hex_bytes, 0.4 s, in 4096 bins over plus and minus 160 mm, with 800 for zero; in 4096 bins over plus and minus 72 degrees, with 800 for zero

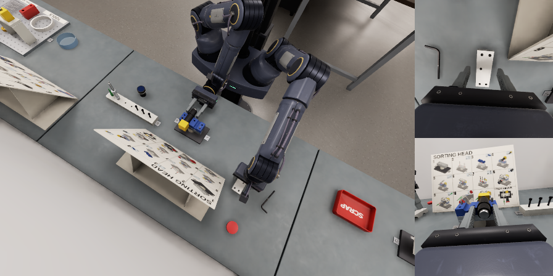R 1 718 420, -51 0 -86, -86 0 51, 40. L 209 749 131, 0 100 0, -83 0 56, 62. Base. Camera 1648, 8 92 39, 100 -9 0

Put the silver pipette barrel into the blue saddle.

8B180A7FE7FE7F6806A2C800800800800800800700800800800
